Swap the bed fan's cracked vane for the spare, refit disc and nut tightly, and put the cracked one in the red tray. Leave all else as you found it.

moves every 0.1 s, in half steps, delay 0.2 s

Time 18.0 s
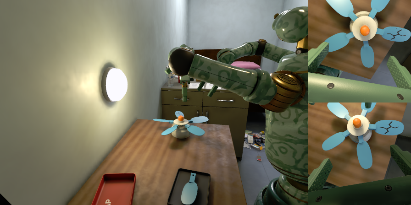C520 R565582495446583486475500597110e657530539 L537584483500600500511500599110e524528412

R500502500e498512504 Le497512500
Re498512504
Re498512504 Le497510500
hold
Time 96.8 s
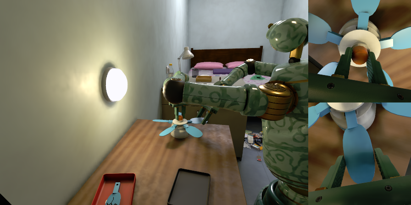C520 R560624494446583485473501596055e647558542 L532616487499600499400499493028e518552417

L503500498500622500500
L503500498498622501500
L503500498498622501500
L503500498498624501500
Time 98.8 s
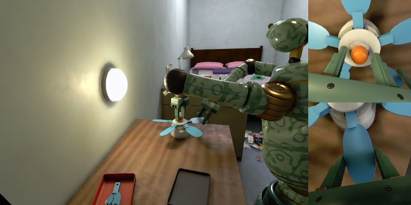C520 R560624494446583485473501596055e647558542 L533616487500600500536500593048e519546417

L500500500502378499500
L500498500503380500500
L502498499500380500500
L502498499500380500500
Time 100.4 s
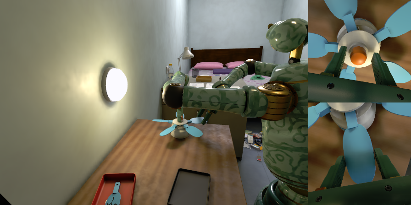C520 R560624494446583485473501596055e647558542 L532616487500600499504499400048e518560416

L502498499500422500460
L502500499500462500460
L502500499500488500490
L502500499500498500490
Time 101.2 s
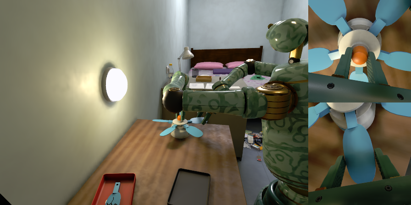C520 R560624494446583485473501596055e647558542 L532616487500600499559499420027e518563416

L502500499500550500500
L502500499500600500500
L502500499500620500500
L500500497500622500500
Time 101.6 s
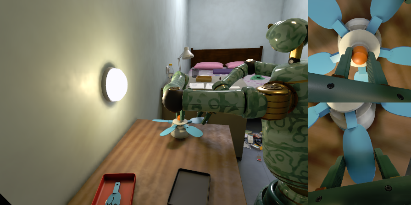C520 R560624494446583485473501596055e647558542 L532616487500600499518499402027e518561416

L500500497500622500500
L500500497500624500500
L502500499500624500500
L502500499500622500500
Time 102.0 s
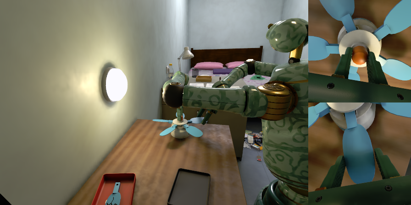C520 R560624494446583484473501596055e647558542 L532616487500600499443499418027e518557416

L500500497500624500500
L500500497500622500500
L500500497500622500500
L500500497498622501500
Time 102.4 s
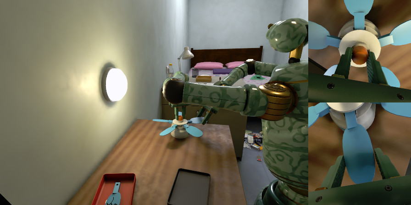C520 R560624494446583484473501596055e647558542 L532616487500600500400500493027e518553416

L500500497498622501500
L500500497500622500500
L502500499500624500500
L502500499498622501500
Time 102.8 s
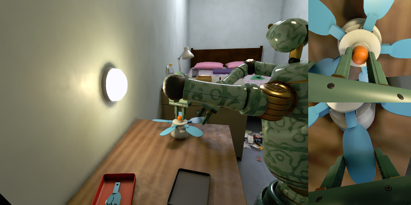C520 R560624494446583485473501596055e647558542 L532616487500600500433500574027e519550416

L502500499498622501500
L502500499500622500500
L502500499500622500500
L502500499500622500500
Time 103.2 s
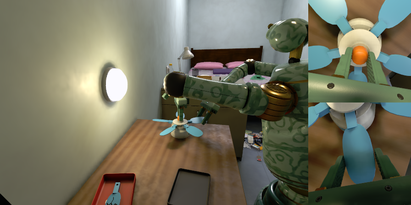C520 R560624494446583485473501596055e647558542 L533616487500600500516500599027e519547417

L502500499501624502500
L502500499501614502520
L500500500498572501500
hold
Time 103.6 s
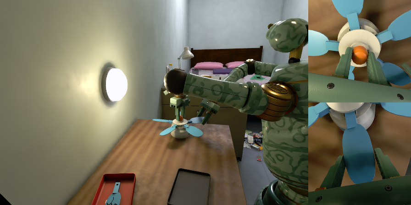C520 R560624494446583485473501596055e647558542 L533616486500600500586500551039e520545417

L500498500500504500500
L502498499503492500500
L502498499501452502500
L500500500500410500500
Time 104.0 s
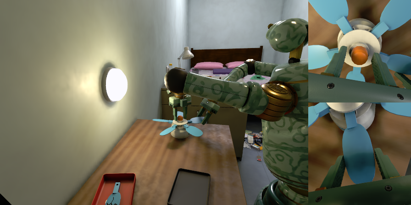C520 R560624494446583485473501596055e647558542 L533616487500600500591500542047e520544417

L500500500500390500500e499504498
L502500499502386499500
L502498499502386499500
L500498500500386500500
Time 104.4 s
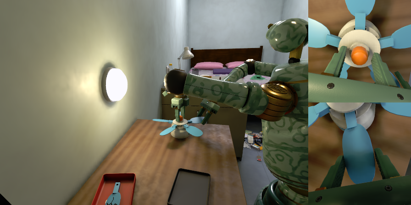C520 R560624494446583485473501596055e647558542 L533617487500600500530500595047e520545417

L500498500500384500500
L502500499500384500500
L500500497500386500500
L502498499500386500500
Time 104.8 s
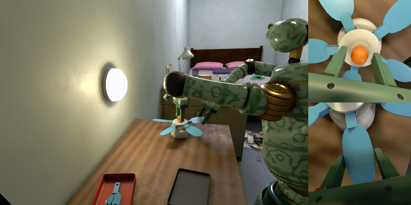C520 R560624494446583485473501596055e647558542 L533617487500600499457501591047e519548417

L500498500501386502500
L500498500501386502500
L502500499503388500500
L502500499502386499500
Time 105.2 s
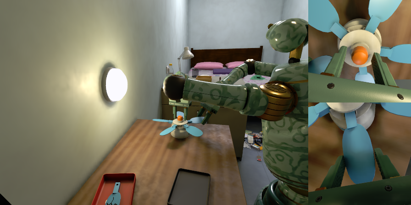C520 R560624494446583485473501596055e647558542 L532616487500600499404500529047e518551416

L502500499500386500500
L500498500500386500500
L500498500500386500500
L499498498500384500500
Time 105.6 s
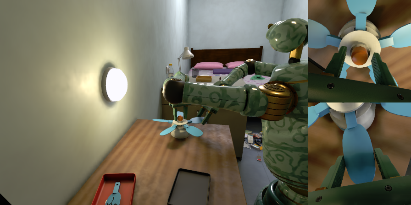C520 R560624494446583485473501596055e647558542 L533616487500600499414499449047e518555416

L502500499500384500500
L502500499500386500500
L502500499500388500500
L502498499501394502460
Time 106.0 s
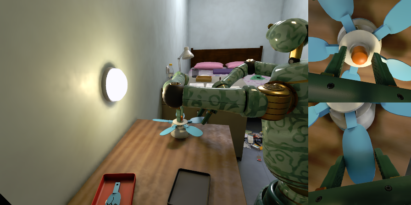C520 R560624494446583485473501596055e647558542 L533616487500600499482499402047e518559416

L502498499501426502460
L502500499500462500460
L502500499499488498490
L502500499500498500490
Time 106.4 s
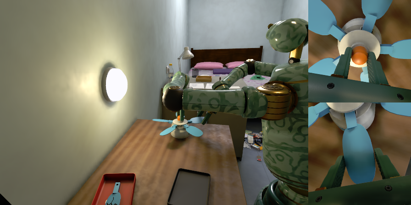C520 R560624494446583485473501596055e647558542 L533616487500600499536500407029e518561416

L502500499500500500490
hold
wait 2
L502500499500550500500
L502500499500600500500
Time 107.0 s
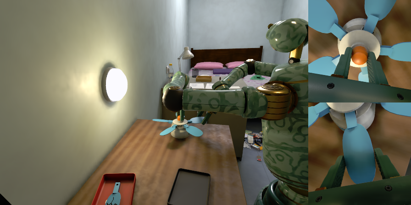C520 R560624494446583485473501596055e647558542 L533616487500600499538499407029e518561416

L502500499500620500500
L502500499500620500500
L502500499498622501500
L502500499498622501500
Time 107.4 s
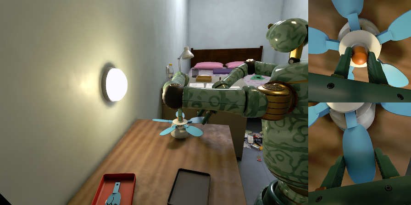C520 R560624494446583485473501596055e647558542 L533616487500600500460500408029e518557416

L502500499498620501500
L502500499498620501500
L502500499498620501500
L500500500498620501500
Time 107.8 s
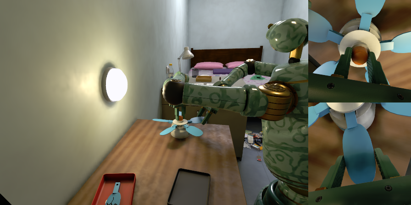C520 R560624494446583485473501596055e647558542 L533616487500600500401500484029e518554416

L500500500498620501500
L502500499500622503500
L502500499501622502500
L500500500500616500500
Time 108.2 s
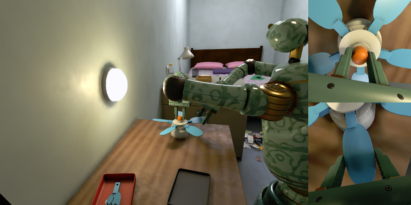C520 R560624494446583485473501596055e647558542 L533616487500600499419500558029e519550416

L500500500500594500500
L502500499501566502500
L502500499501554502500
L502500499501552502500
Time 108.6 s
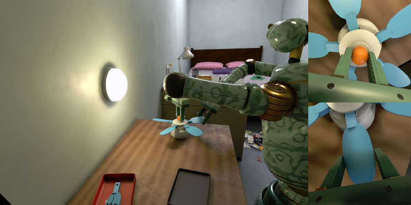C520 R560624494446583485473501596055e647558542 L533616487500600499474501597029e519548417

L500500500500552500500
L500500500500552500500
L502500499501552502500
L502500499501554502500
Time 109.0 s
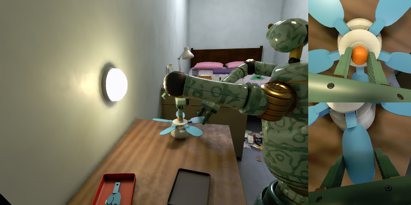C520 R560624494446583484473501596055e647558542 L532617487500600499512501599029e519547417

L502500499500554500500
L502500499500550500500
L500500497500532500500
L500500497500514500500
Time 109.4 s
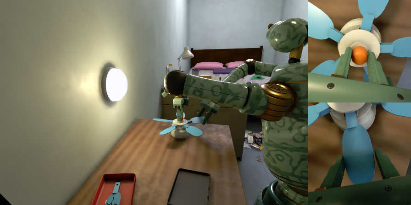C520 R561624493446583484473501596055e647558542 L533617487500600500549500587029e520546417

hold
hold
R500498503500500500525 L500500497500502500540
L500500497500502500540
L502500499500502500540
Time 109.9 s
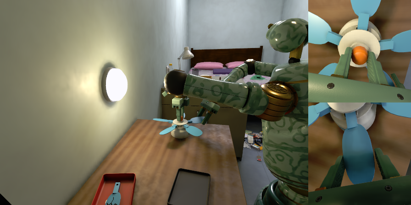C520 R561624493446583484473501596055e647558542 L533617487500600500551500586029e520546417

R502500499 L500498500500502500522
L500498500
hold
R502492499 L502492499
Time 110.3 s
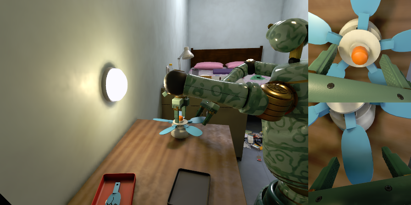C520 R560624494446583484473501596080e647558542 L533617487500600499552500585080e520546417

R502480499 L502478499
R506460501 L505456493
R512438503 L512432483
R527420505 L522414470
